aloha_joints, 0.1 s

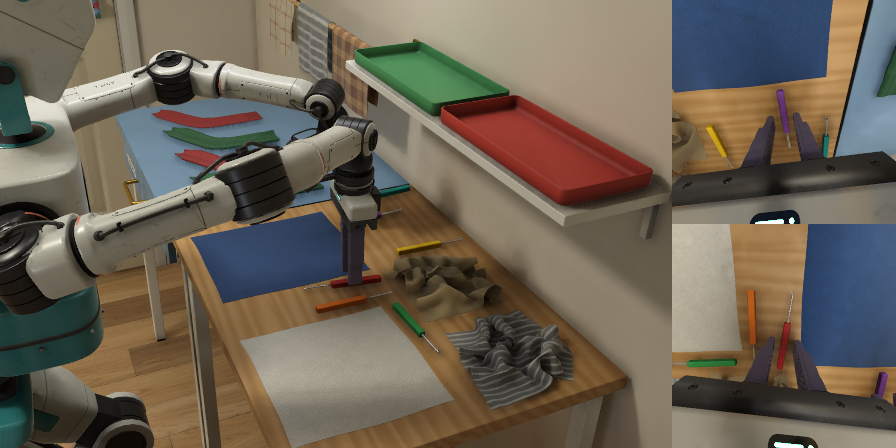R joints 110 16 -116 67 -64 79 -128, 564 -113 810, 0 0 -100, 14 99 0, 31. L joints 101 8 -106 51 -85 73 -134, 674 86 813, 31 1 -95, -5 100 0, 32. Torso joints 198. Base. Camera 96 -1138 1554, 34 80 -50, 92 -39 0
[1.760, 0.136, -1.849, 0.888, -1.491, 1.273, -2.338, 0.25, 1.913, 0.274, -2.033, 1.166, -1.116, 1.384, -2.227, 0.25, 0.198, 0.000, 0.000, 0.000]

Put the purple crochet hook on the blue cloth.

[1.756, 0.136, -1.850, 0.886, -1.495, 1.267, -2.339, 0.25, 1.908, 0.274, -2.034, 1.165, -1.120, 1.379, -2.229, 0.25, 0.198, 0.000, 0.000, 0.000]
